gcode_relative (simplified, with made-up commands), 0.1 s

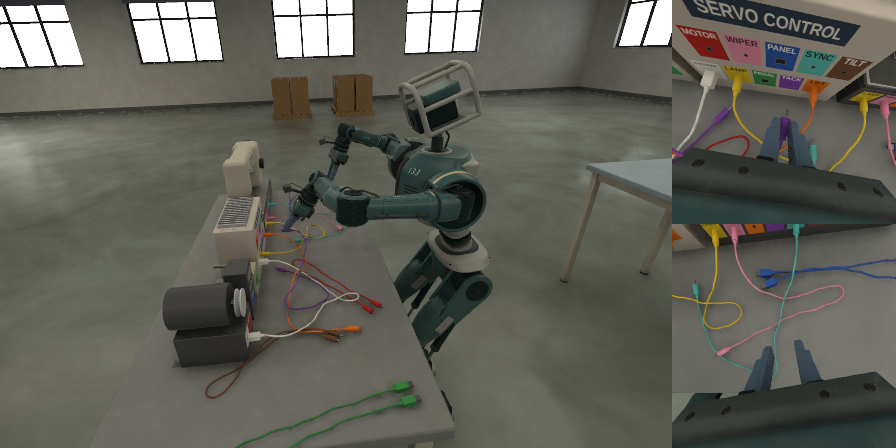R 356 -370 172, 37 6 -93, 17 -99 0, 29. L 550 -27 109, 61 -4 -79, -8 -100 -1, 12. Base. Camera 481 1107 672, -9 -89 -45, -99 11 -3

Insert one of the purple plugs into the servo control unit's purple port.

T2 G91 G1 X11.2 Y-2.3 Z-10.5 A0.0 B-0.2 C1.2 S0.5
